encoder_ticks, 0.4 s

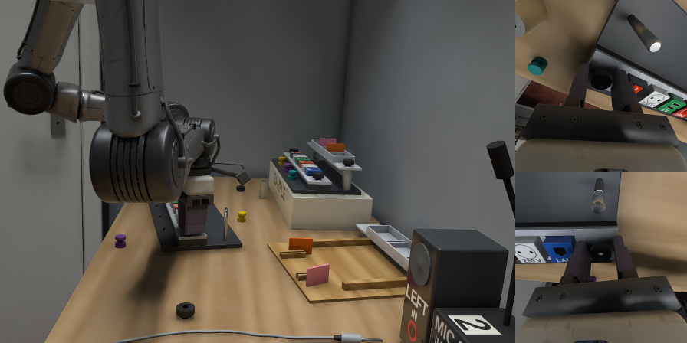R joints 2 7 -65 99 4 -93 60, 200 47 50, 0 0 -100, 10 -99 0, 34. L joints -28 19 8 111 21 -84 13, 221 374 51, 0 0 -100, 23 -97 0, 34. Torso joints 552. Camera -14 -864 362, 35 91 -21, 94 -34 6
2066,2124,1305,3171,2096,986,2729,34,1724,2269,2138,3314,2287,1091,2201,34,552

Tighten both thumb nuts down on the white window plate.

2225,2170,1116,3169,2240,1023,2278,34,1780,2066,2301,3312,2160,1029,2593,34,552
